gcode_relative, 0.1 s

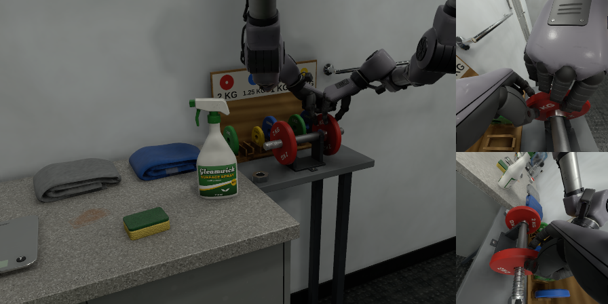R 452 24 136, 19 19 -96, -21 97 15, 6, tips 14 33 124, 22 62 126, 5 45 63, -12 43 56, -28 40 51. L 500 56 120, -20 -19 -96, -76 65 3, 5, tips 14 -33 124, 22 -62 125, 5 -45 63, -12 -43 56, -28 -41 51. Base. Camera -822 183 529, 92 13 -36, 12 -99 -5

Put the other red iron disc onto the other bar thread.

T1 G91 G1 X0.0 Y0.0 Z0.0 A0.0 B0.0 C0.0 S5.4
T2 G91 G1 X0.0 Y-0.5 Z0.3 A0.0 B0.0 C0.0 S3.9
